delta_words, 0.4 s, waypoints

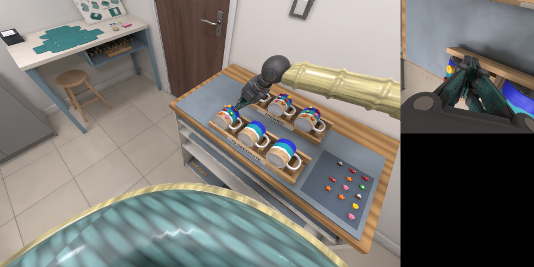R 182 512 551, -27 92 28, 66 39 -64, 0. Base. Camera 1439, 0 80 60, 100 0 0

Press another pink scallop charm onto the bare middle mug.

R right 54 up 25 near 47 tipnear 3 tipright 2 open 32 B500500500
